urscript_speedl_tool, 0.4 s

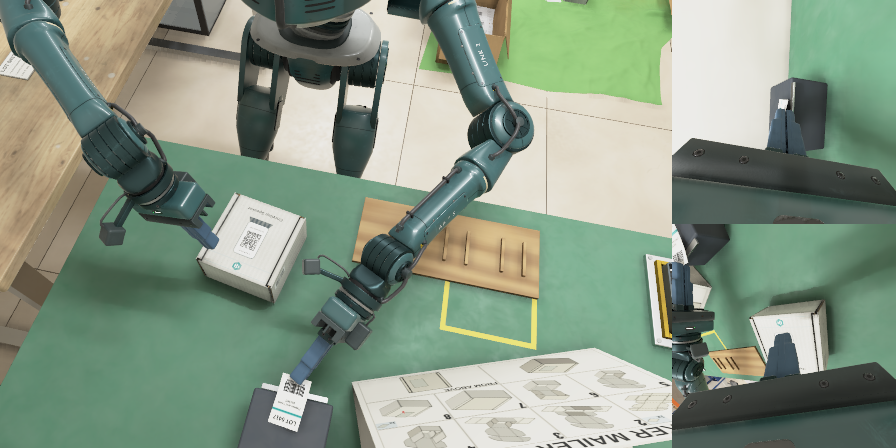R -178 689 344, 40 90 -15, -84 43 33, 0. L -30 732 150, -60 35 -72, 22 94 27, 0. Base. Camera 829, 3 88 48, 100 -3 0

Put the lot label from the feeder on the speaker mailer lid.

speedl(in_tool([0.000, 0.000, 0.000, 0.00, 0.00, 0.00]), a=5) # right
rq_move(255) # right
speedl(in_tool([0.021, -0.033, -0.043, -0.01, 0.01, -0.02]), a=5) # left
rq_move(255) # left
set_base([0.000, 0.000, 0.000])
